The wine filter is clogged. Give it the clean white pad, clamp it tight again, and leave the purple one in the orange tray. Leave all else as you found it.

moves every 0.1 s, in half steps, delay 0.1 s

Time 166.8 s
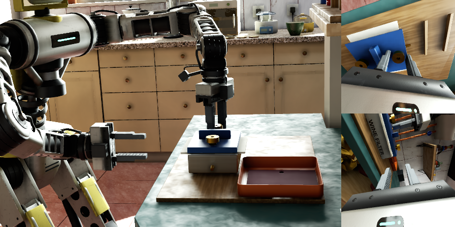C514 R480599581598500481500400501040e412571527 L525599606500600500552500586042e516531677

L500500500500390500500
L500500500500390500500
L500500500500390500500
L500500500500388500500
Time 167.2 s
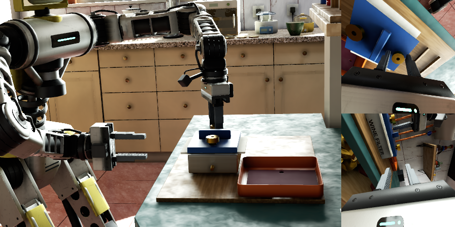C514 R480599581598500481500400501040e412571527 L525599606500600500471500596042e516531677

L500500500501388501500e499488496
L500500500501398501500
L500500500500436500500
hold
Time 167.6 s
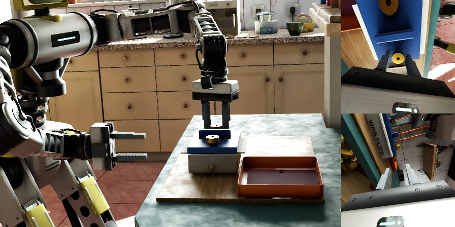C514 R480599581598500481500400501040e412570527 L525599606500600500411500545042e516529676

hold
L500500500500500500500
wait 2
L500500500500500500460
L500500500500500500460
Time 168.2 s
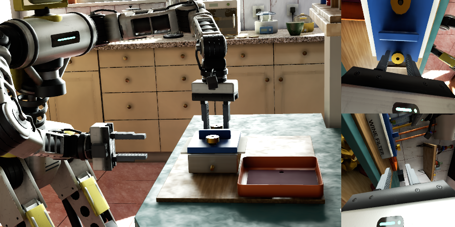C514 R480599581598500481501400501040e412570527 L525599606500600500406500535042e516529676

L500500500500500500466
L500500500
L500500500500508500500
L500500500500548500500
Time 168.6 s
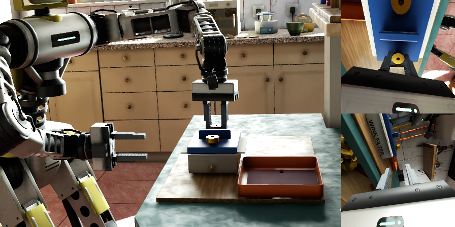C514 R480599581598500481500400501040e412570527 L525599606500600500406500535030e516529676

L500500500500588500500
L500500500500606500500
L500500500500610500500
L500500500500610500500
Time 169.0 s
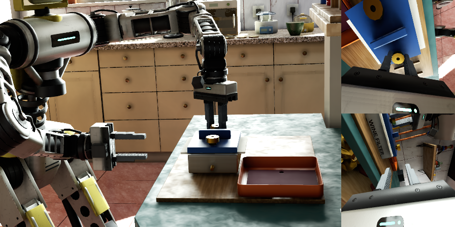C514 R480599581598500481500400501040e412570527 L525599606500600500439500579030e516530677

L500500500500610500500
L500500500500612500500
L500500500500612500500
L501500499500610500500
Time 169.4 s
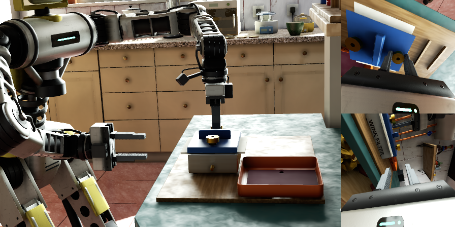C514 R480599581598500481500400501040e412570527 L525599607500600500518500598030e516532677

L501500499500610500500e500496494
L501500499500610500500
L501500499500612500500
L500500497500612500500
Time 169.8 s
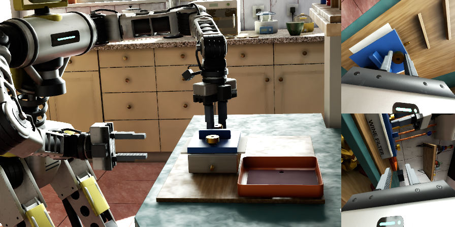C514 R480599581598500481500400501040e412570527 L525599607500600500585500553030e516532677

L500500497500610500500
L500500497500610500500
L499500499499612501500
L499500499499612501500
